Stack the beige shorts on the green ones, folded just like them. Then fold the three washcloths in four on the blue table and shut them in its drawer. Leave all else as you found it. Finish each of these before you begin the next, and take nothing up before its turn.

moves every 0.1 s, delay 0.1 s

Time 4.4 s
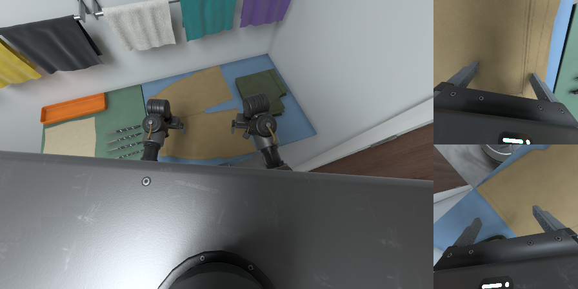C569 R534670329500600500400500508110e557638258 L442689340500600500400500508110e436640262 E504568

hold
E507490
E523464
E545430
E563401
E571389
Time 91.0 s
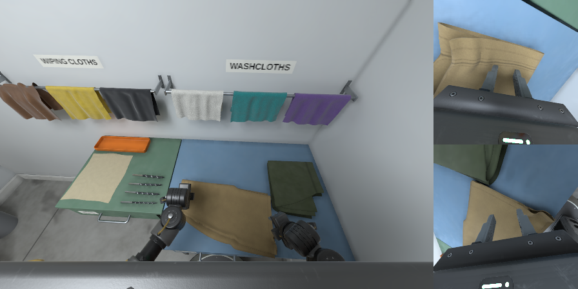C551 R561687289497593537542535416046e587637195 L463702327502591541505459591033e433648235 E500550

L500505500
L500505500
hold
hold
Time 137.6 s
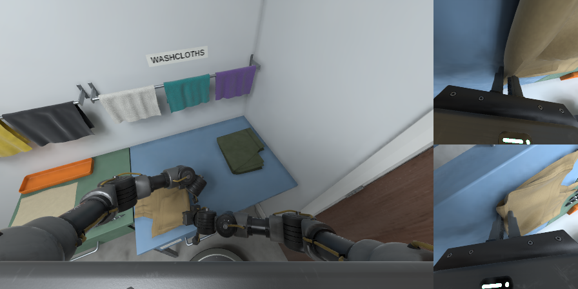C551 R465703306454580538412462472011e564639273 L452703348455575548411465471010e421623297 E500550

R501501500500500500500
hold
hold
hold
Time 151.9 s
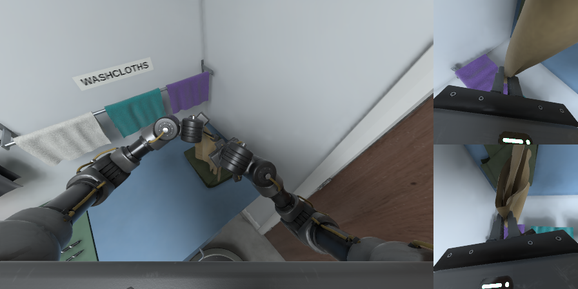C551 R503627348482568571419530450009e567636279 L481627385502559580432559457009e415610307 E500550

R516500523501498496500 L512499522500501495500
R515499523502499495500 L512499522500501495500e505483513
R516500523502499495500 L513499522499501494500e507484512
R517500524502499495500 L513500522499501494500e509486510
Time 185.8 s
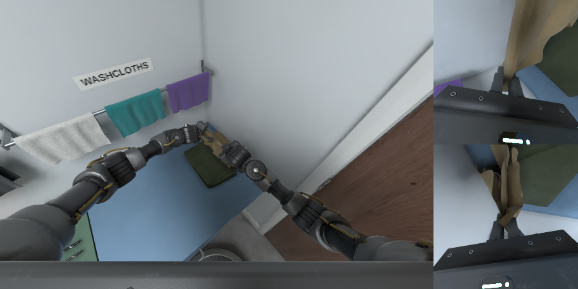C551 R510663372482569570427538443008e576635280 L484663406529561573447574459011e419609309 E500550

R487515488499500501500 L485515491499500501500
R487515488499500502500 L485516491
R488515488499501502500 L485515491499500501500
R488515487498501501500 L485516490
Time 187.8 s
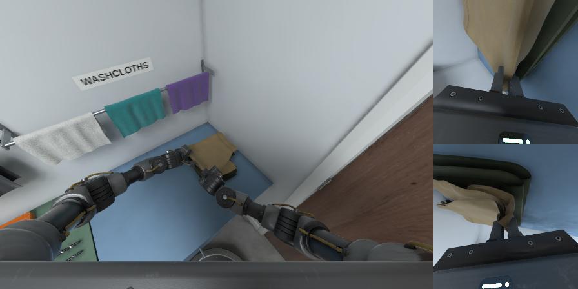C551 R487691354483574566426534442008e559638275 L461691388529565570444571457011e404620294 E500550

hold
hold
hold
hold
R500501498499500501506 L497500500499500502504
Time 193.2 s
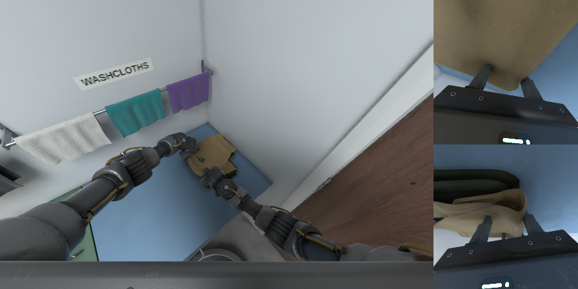C551 R485697355475581554422516439062e553639272 L460697388488591540422516440062e433608311 E500550

R503500503 L503499503
R503500502498500502494 L503500503499500502494
R503500503 L504500503
R503500503499500501494 L504500504500500501493
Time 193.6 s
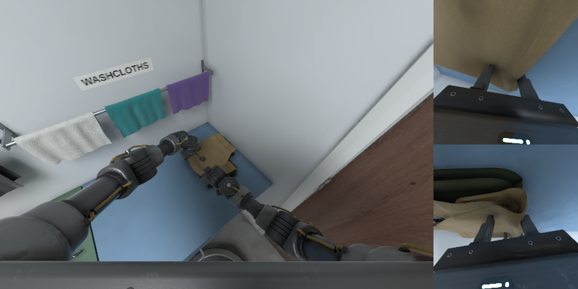C551 R486697356473581552422514439051e554639272 L461697388486591538421513439052e437607312 E500550

R503500503 L505500504
R503501503 L505501504
hold
R502501502
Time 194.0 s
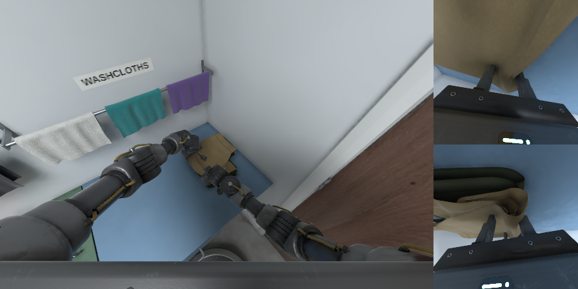C551 R486696356473581552422513439045e554639272 L462696389485591538421512439045e441606313 E500550

L502501501500500499500
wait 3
R502501502500501500494 L503501502501500499494
R503500503500500499490 L504501503501500498490
R504500503 L505501504502500497500
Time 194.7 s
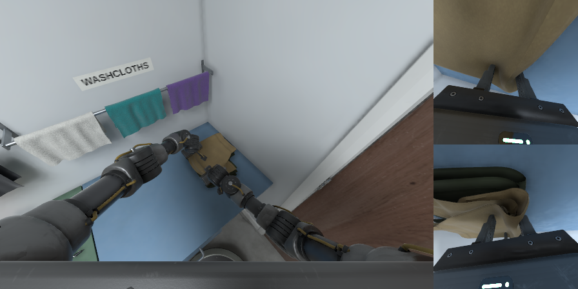C551 R487696357473581552422513439045e554639272 L462696389485591538422513439045e441605313 E500550

R504500503501500499490 L504501504502500497492
R504501503501500499500 L504501504
R503501502501500498495 L503502503502500498493
R503501503501500497500 L504501503503500497500
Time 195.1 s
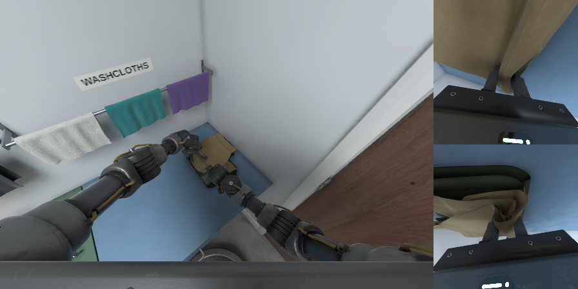C551 R488696357474581553422515439027e555639273 L463696390488591540422516439028e441606313 E500550

R503502503502500497493 L503502503503500496494
R504502503502500497500 L504502504503500495500
R504502502502500497492e505499505 L504502504503500496492
R505501503 L505501504503500496500
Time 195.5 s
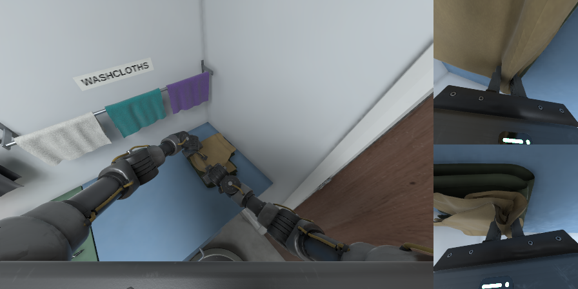C551 R489696358476580555422518440018e556639274 L464696391491590543423521440018e438607312 E500550

R505502504501500497492 L504502504503500496492
L503502504503500496500
R503504501500500498494 L502502503502501497493
R503504500500501499494 L501502502502501498493
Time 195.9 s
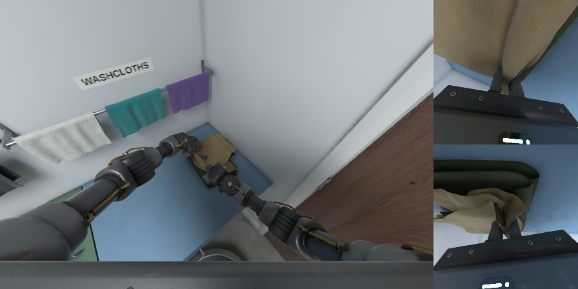C551 R490695359478580557423522440012e557638276 L465696392495589546424527440013e435608311 E500550

R503504500500501499494 L501503502501500498493
hold
R503505500499500499500
hold
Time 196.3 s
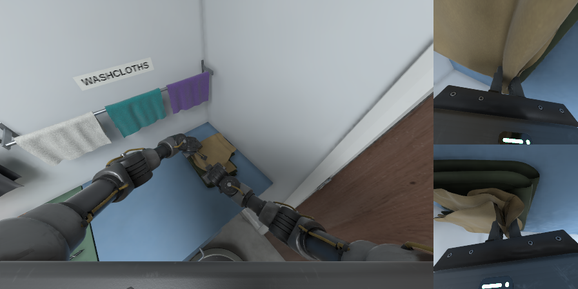C551 R490695360479579557423522441012e557638276 L466696392497588547425529441013e433609311 E500550

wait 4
R504501501 L502499503503500497500
R505497502500500499500 L503495504505500494500
R508490504502500498500 L505488506508501491500e472505494
R510484505503499498500 L507482508509501489500e470503494
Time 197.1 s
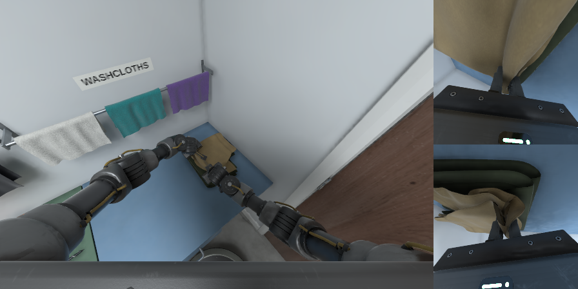C551 R490694360479579557423523441011e557638275 L466695392500587549425533442013e430610310 E500550

R511479507504499498500 L509477508509500488500e473502495
R512478507504499498500 L510476509509499489500
R513477509504500498500 L511476511508499490500
R513479509504500499500 L512479512507499492500
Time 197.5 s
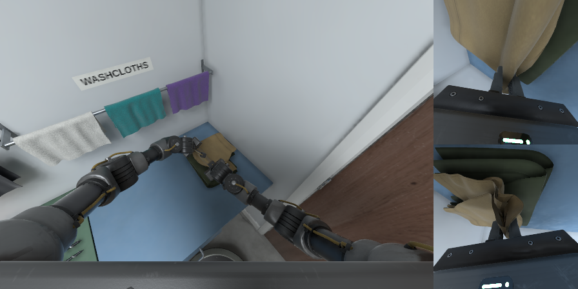C551 R494687362480577561424527441011e562638276 L469687395511581558431549446012e421611308 E500550

R514480511504499499500 L512480513506499493500
R515481510503499499500 L512480513506499494500
R515481511503499498500 L513480513506500495500
R515481510503500498500 L513479513506500495500
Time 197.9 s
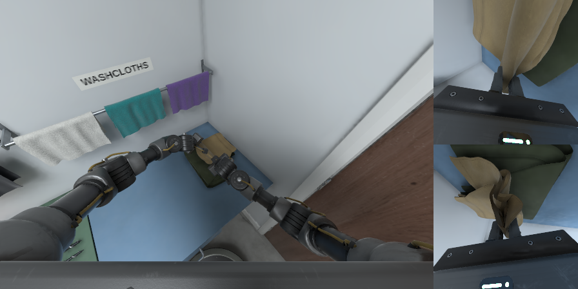C551 R499680366481575564425531442011e567637278 L474680398518575564436559450012e419611307 E500550

R515481510503500498500 L513480513505499495500
R515480510503500499500 L513480514505499495500
R516481511503499499500 L513480514504499496500e507493506
R515481511503499499500 L513480514504499496500e507492507
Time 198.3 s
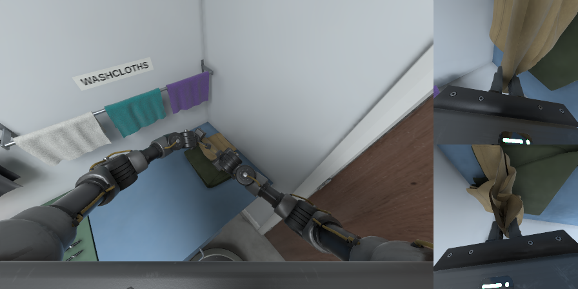C551 R505673370483573566426535443011e570636279 L480673403523570568440565453011e421610308 E500550

R515481511503499498500 L513480514504499496500
R515480510503500498500 L512480514504500496500
R515480510503500498500 L512480513504500497500
R515480510 L512480513503499497500
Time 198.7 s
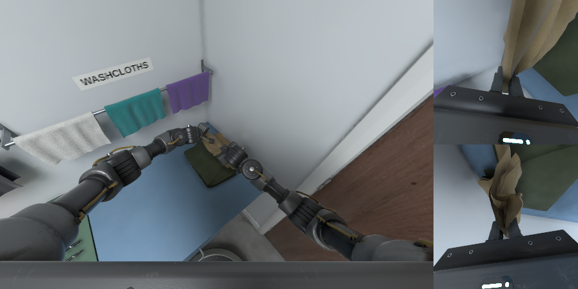C551 R510666374483571569427538443011e574634281 L485666407526566571444570456011e424608310 E500550

R515481510502499498500 L512480514503499497500
R516480511503499498500 L513479514503499497500
R516481511 L513480514503499497500
R515481510503500499500 L512480513
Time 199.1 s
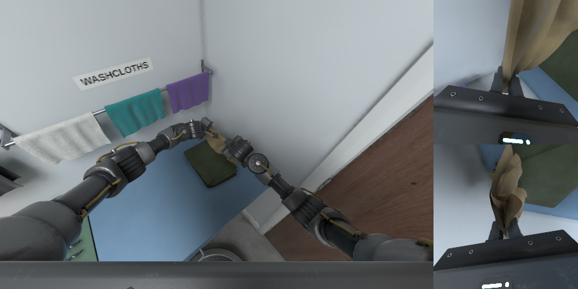C551 R516660378485569571428541444011e576633283 L491660411529562573446573458011e428605313 E500550

R515480510502500499500 L512480514502500498500
R516480510503500498500 L512480514502500498500
R516480510 L512481514503499498500
R515482510502500498500 L512480513e515486508
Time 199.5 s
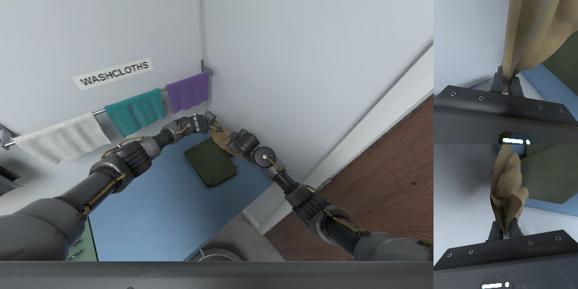C551 R521653383485567572429544445011e577632284 L496653415531560574448576460011e434602315 E500550

R512484508502499498500 L509483512502499499500
R509487506 L506486509
R506491502 L502492506
L499495504501499499500
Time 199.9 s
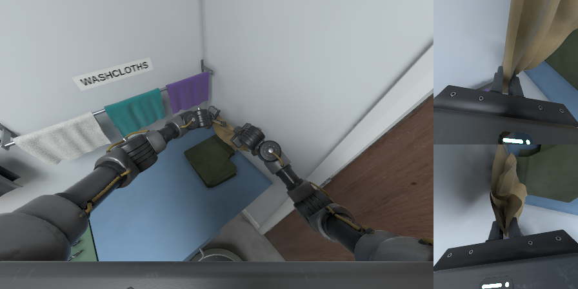C551 R526647386487566574430546446011e578631286 L501647419531558575449577461011e439597317 E500550

hold
R500499498
hold
L497499502
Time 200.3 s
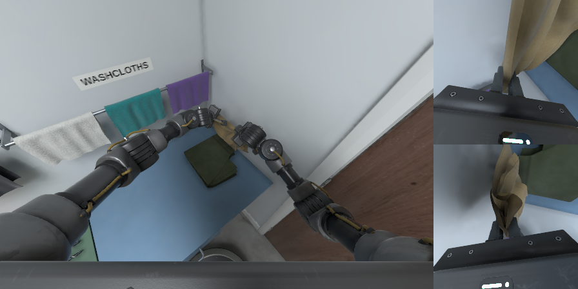C551 R526647387487566574430547445011e578631286 L501646419532558575450577461011e440597317 E500550

hold
hold
hold
hold
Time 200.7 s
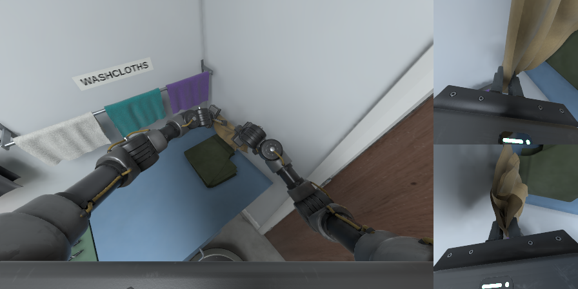C551 R527647387487566574430547445011e578631286 L501647419532558575450577461011e440597317 E500550

hold
R497502496 L494502500
R494506494500500501500 L491505497500499501500
R490511490500500502500 L486511493
R487515488499500502500 L484515491499499502500
R485517486499500502500 L482518489499499502500
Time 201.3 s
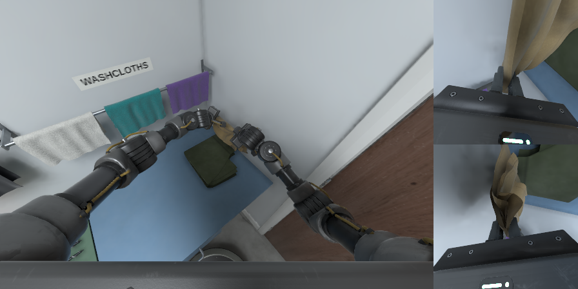C551 R525649385486566574430546445011e578631285 L499649418531559575449577461011e437599317 E500550

R484518486498500502500 L482517489499499502500
R484517485498500502500 L481518489499500502500
R483518485498500502500 L482517489499500503500
R483518485498500502500 L482518489498500503500e485506495
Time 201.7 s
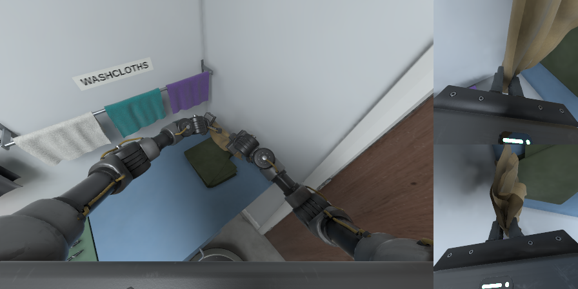C551 R519656381484568572428542445011e577633283 L494656413529561574448575459011e431604314 E500550

R484518486498500502500 L482517489498499503500e485505495
R484517486498500502500 L481517489498499503500
R484517486498501501500 L481518488498499503500
R484517485497501501500 L482518488498499504500
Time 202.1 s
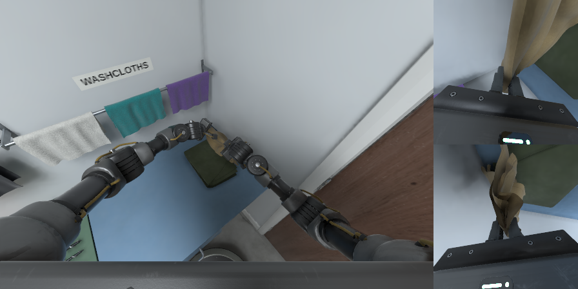C551 R513663376483569570427539444011e575634281 L488662409527564572445571457011e426606312 E500550

R483518485497501501500 L482518488497500504500
R483518486497500502500 L483517489497500504500
R484519486497500502500 L482518489496500505500
R485519487496500502500 L483518489496499506500
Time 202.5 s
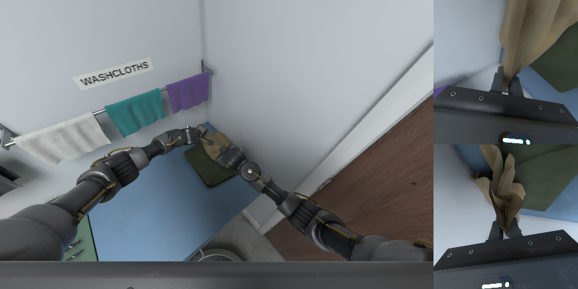C551 R507669372483571568426536443011e572635280 L482669404524568569441567455011e422609309 E500550

R484519487496501502500 L483519489495499506500
R484519487496501502500 L484519490495500506500
R484520487496500502500 L483519489494500506500e498499500
R484520487496500502500 L483520489494500507500e500498501
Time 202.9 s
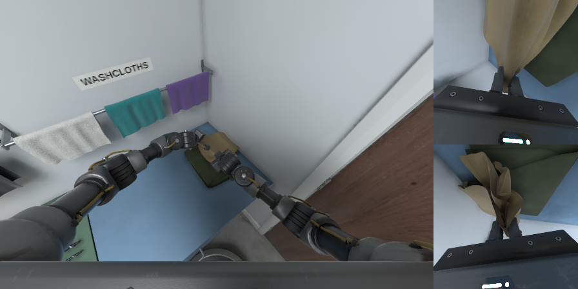C551 R501677368482574565425532442011e567637278 L476677400519574565437560451011e420610308 E500550

R485520487496500502500 L484519489494500508500
R484519487496501502500 L485520489493500509500
R484520487496501502500 L485520489492500509500
R484520487496501502500 L485520489492500510500
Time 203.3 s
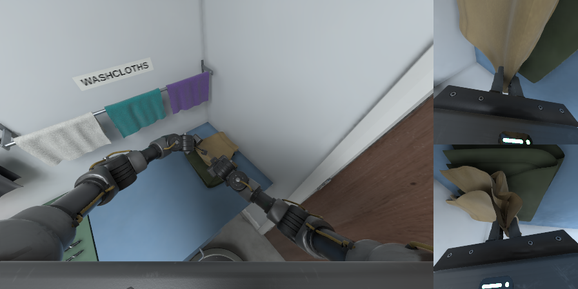C551 R496685363480577561424527441011e563638276 L471684396512580559431549447011e421610308 E500550

R485520488495500502500 L486520490491500511500
R487516490496500502500 L489517492492500511500
R491511493497500501500 L493512494493500509500
R495506495498500501500 L496507497496500506500
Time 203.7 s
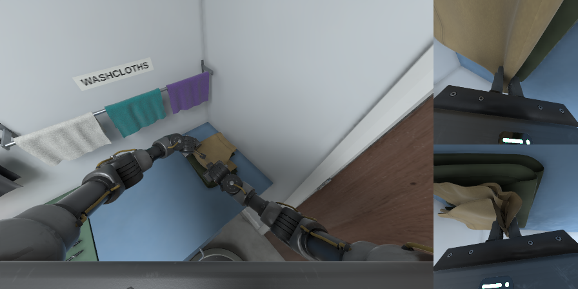C551 R491692359479579557423522440011e558638274 L466692392501587550426534442011e427610310 E500550

hold
hold
hold
R499501499499500500506 L499500500500500501506
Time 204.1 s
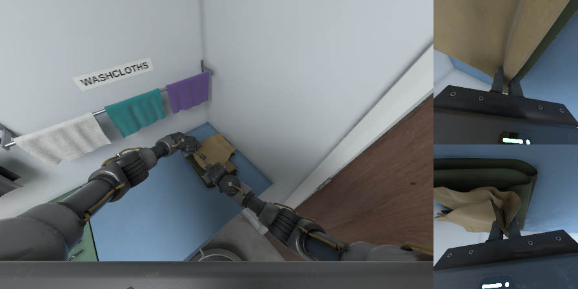C551 R489693358478580556423521440011e556638274 L464694391496588547424528441011e430609310 E500550

R500501499499500500510 L500501500499500501510
R500501500500500500503 L500501500499500501503
hold
L500501500
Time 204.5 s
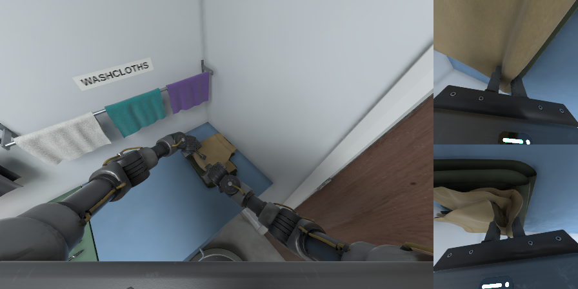C551 R489694358478580555423521440021e556638274 L465694391496589546424527441021e431608311 E500550

R500501500500501500514 L500501500500500501514
hold
L500501500
R500500500
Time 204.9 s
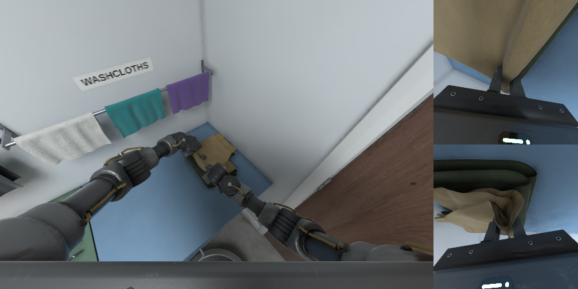C551 R489694358479580556422521440030e556638274 L465694391495589546423526441016e432608311 E500550

hold
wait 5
L500499499
hold
hold
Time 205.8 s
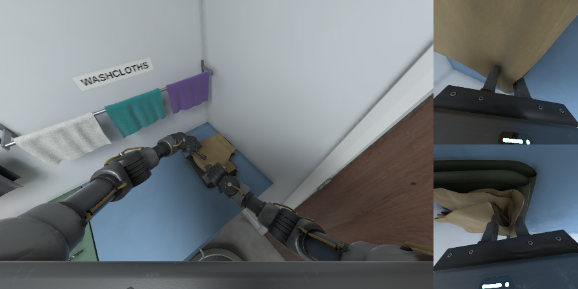C551 R489694358479580556422521440030e556638274 L465694391495589546423526441030e432608311 E500550

hold
R500496499 L500496500499500500500
R500492499 L499492499499500501500
R500489499 L499489499
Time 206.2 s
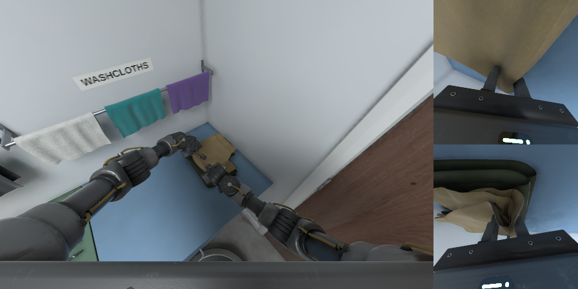C551 R489693358479580556422521440030e556638274 L464694391495589545423525441030e431608311 E500550

R500490499 L499490498
R500493499 L500493499
R500497499
hold
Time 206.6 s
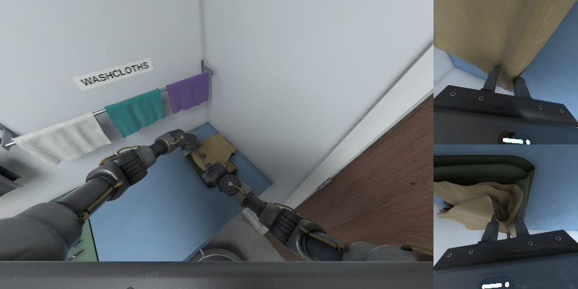C551 R489690358479580556422521440030e557639274 L464690390494589545423525441030e429608311 E500550

hold
R500500500500500500492 L500499500500500501492
L500499500
R500500500 L501500500
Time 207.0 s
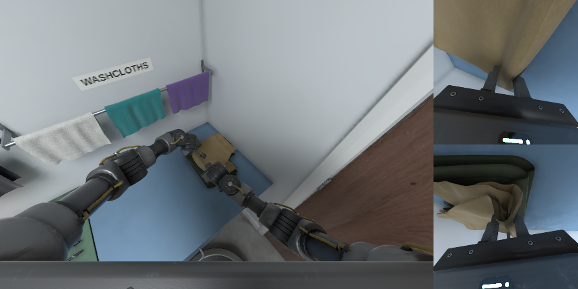C551 R489690358479580556422521440028e557639273 L464690390493589545423524441030e429608311 E500550

hold
hold
hold
R500500500500500500492 L500500500499500499492
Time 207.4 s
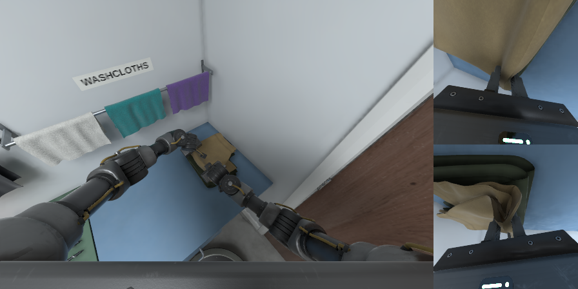C551 R489690358479580556422521440022e557639273 L464690390493589545423524441022e430608311 E500550

hold
L500500500500500500500
hold
hold
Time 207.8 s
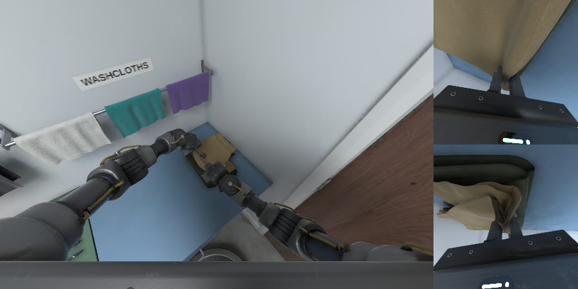C551 R489690358479580556422521440015e557639273 L464691390494589544423524441015e430607311 E500550

hold
R500500500500500500493 L500499500500500500493
hold
hold
hold
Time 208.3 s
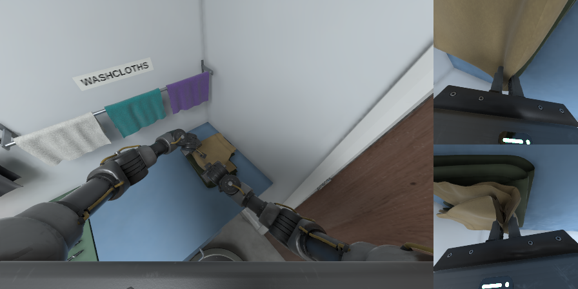C551 R489690358479580556422521440011e557639274 L464690390493589545423524441012e430608311 E500550

R501500500500500500495 L500500500500500500494
R501500500500500500495 L500500500500500500494
L501500501500500500495
L501500501500500500495
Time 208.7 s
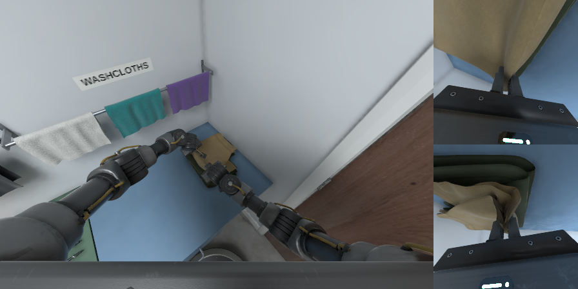C551 R489690358479580556422521440010e557639274 L464691390493589544423524441009e430608311 E500550

L500500500500500500495
hold
hold
L500500500
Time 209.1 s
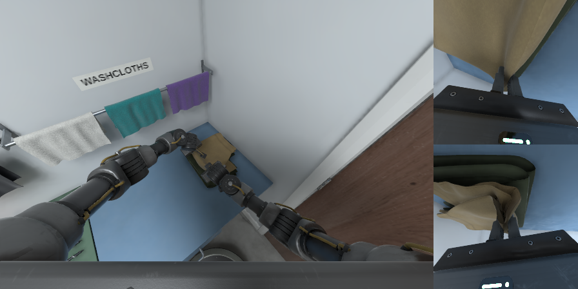C551 R489690358479580556422521440010e557639274 L464691391493589544423524441009e430607311 E500550

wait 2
R501498500 L501498501503500497500
R502495501501499499500 L502495502505500494500e481503497
R505490504503499499500 L504489504508500490500e472505494
R508485506504499498500 L507484507510500487500e470505492
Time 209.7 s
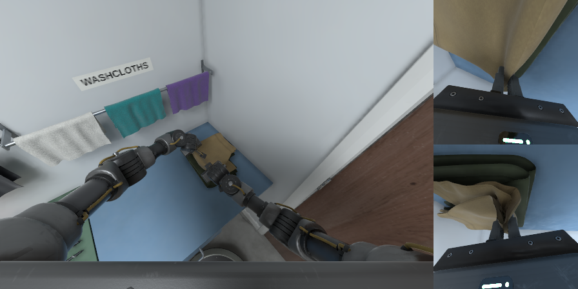C551 R489689358479580556423521440010e557639274 L465690391496588547424528441009e427608311 E500550

R512481509504500498500 L510480509511500486500
R513480510504500498500 L512479510510500487500
R514480511504500498500 L513478511509500489500
R515480511504499498500 L514480512507500491500
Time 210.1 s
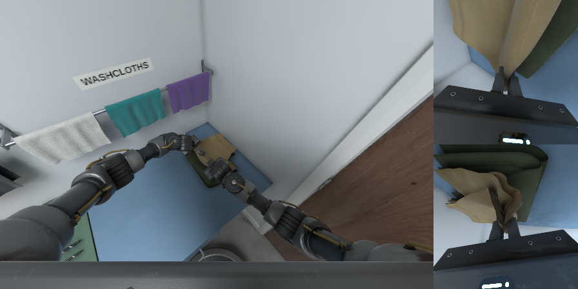C551 R493683361480577560424526441010e562638275 L468683394510581557430547446009e418610308 E500550

R515481511504499498500 L514481512507500493500
R516481511504499498500 L515481512506499494500
R515482511e513496507 L515481512506499494500
R516482512503500499500e513496507 L515481512505500494500
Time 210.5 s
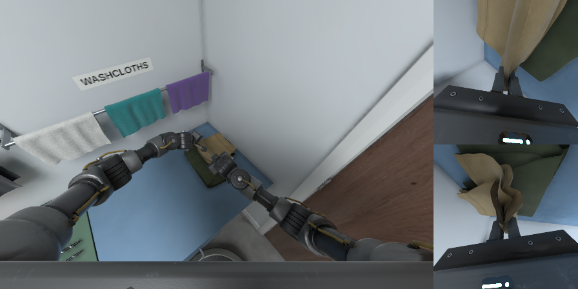C551 R499676365481575564425531442010e566637277 L473676398518575564436558450009e417610308 E500550

R515482512503500499500 L514482513505500495500
R516482511503500498500 L515482513504500496500
R515481511503499498500 L515482512504499496500e508493506
R516481511 L515481512504500496500
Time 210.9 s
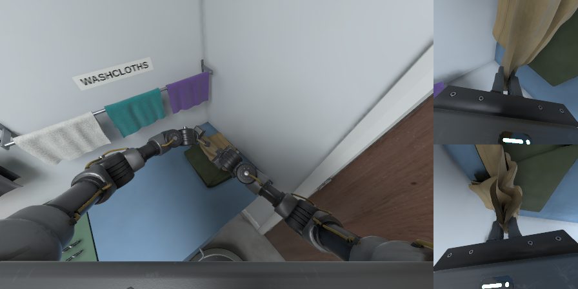C551 R505669369483573567426535443010e571636280 L479669403523570568440565453009e419609309 E500550

R515481511503499499500 L514481512504500496500
R515482511503500498500 L514481512503500496500
R515482511503500498500 L514481512503500497500
R515481511502500498500 L514481512503500497500
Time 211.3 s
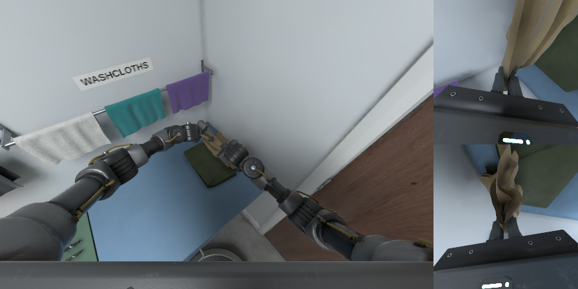C551 R510662374483571569427538443010e573634281 L485662407526565571444570456009e422606311 E500550

R516481511502500498500 L515481511503500497500
R515481511502500498500 L514481511503499497500
R515481511503499499500 L514481512503499497500
R515481511502499499500 L514481512
